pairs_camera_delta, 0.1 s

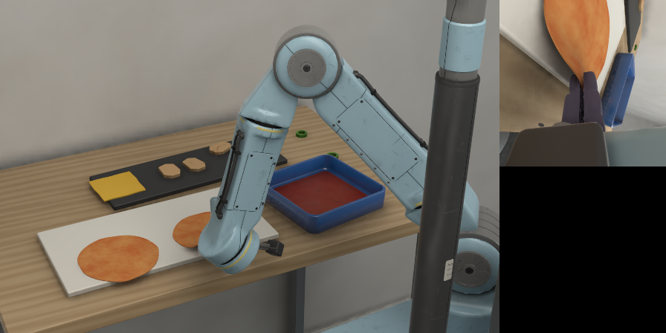R -51 134 1557, -9 4 100, -6 -100 4, 2. Camera 888, -1 -88 -47

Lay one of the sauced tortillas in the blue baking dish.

position x=-4 y=-33 z=-9 rotation rx=-2.5 ry=+2.1 rz=+1.3 grip=-1
